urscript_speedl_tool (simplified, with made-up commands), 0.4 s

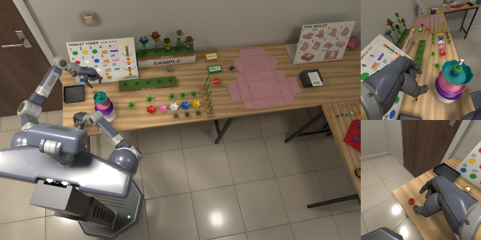R -505 1626 656, -32 91 -27, -64 0 77, 25, tips 15 19 125, 15 74 126, 6 43 74, -10 40 66, -22 39 60. L -389 1452 857, 25 91 -35, -82 0 -58, 23, tips 15 -20 124, 15 -73 125, 6 -44 74, -10 -40 66, -21 -39 59. Base. Camera 1685, 8 91 40, 100 -8 0

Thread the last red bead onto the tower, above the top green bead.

right: speedl(in_tool([0.001, 0.000, 0.033, 0.00, 0.00, 0.00]), a=5)
right: rq_move(190)
right: set_thumb([0.000, 0.000, 0.000])
right: set_index([0.000, 0.000, 0.000])
right: set_middle([0.000, 0.000, 0.000])
right: set_ring([0.000, 0.000, 0.000])
right: set_little([0.000, 0.000, 0.000])
left: speedl(in_tool([0.000, 0.000, 0.000, 0.00, 0.00, 0.00]), a=5)
left: rq_move(194)
left: set_thumb([0.000, 0.000, 0.000])
left: set_index([0.000, 0.000, 0.000])
left: set_middle([0.000, 0.000, 0.000])
left: set_ring([0.000, 0.000, 0.000])
left: set_little([0.000, 0.000, 0.000])
set_base([0.000, 0.000, 0.000])
